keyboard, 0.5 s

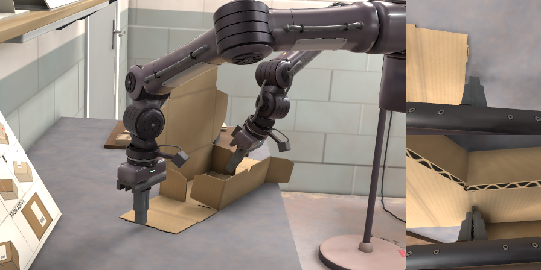R 103 525 1645, -43 87 24, -49 0 -87, 2. L -101 528 1276, 0 100 0, -51 0 -86, 0. Base. Camera 1412, 1 26 97, 100 -5 0

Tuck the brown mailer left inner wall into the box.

R> x2 L> d6 f10 w9
